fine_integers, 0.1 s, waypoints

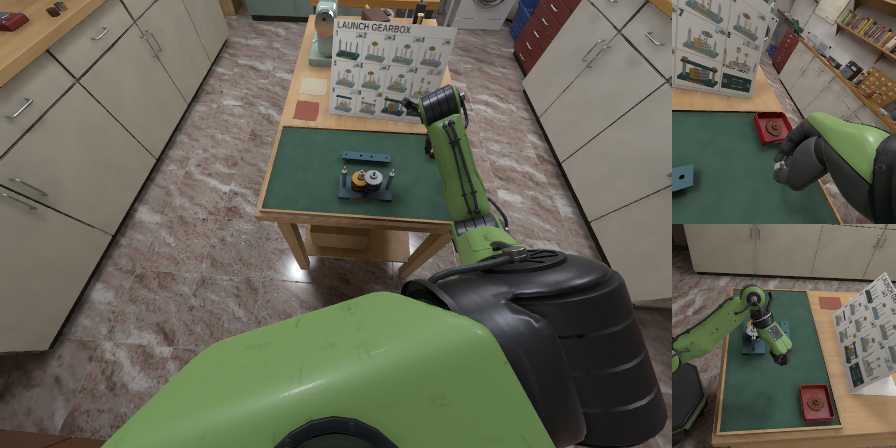R 517 -442 135, 1 0 -100, 38 -93 1, 6, tips 15 36 124, 24 57 125, 6 57 125, -10 42 57. Base. Camera 111 -19 639, 43 -13 -89, -29 -96 0
51738,-44156,13463,30769,6053,104,632,1535,3566,12397,2381,5670,12549,606,5726,12521,-996,4176,5705,0,0,0

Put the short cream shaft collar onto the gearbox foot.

50660,-29919,14363,27870,14401,2,0,1673,4813,11994,2285,4996,12280,586,5147,12276,-996,4236,5586,-1,-5,1
